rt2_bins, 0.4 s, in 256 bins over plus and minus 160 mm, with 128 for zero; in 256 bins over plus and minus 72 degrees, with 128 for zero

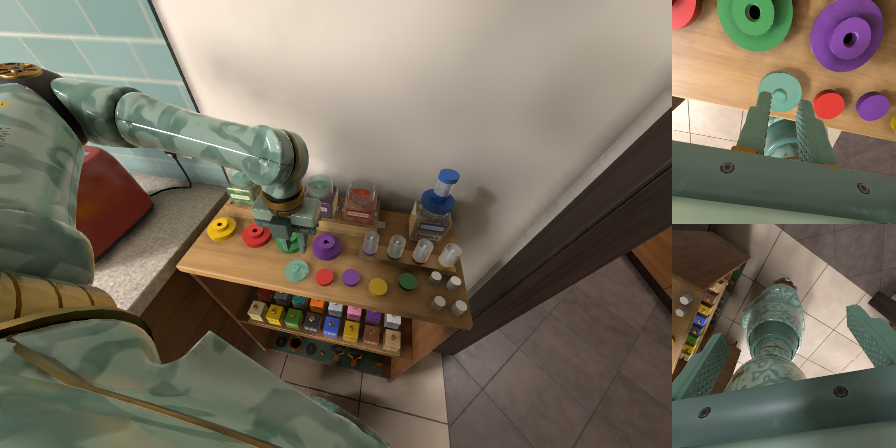R 299 -340 324, 0 -1 -100, -49 -87 1, 110. L 358 242 83, 0 0 -100, 28 -96 0, 25. Base. Head 27 48. Camera 147 36 464, 59 31 -74, 46 -89 0

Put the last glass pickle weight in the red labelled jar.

0 128 128 128 128 128 128 0 116 126 112 128 128 128 198 128 128 128 128 128
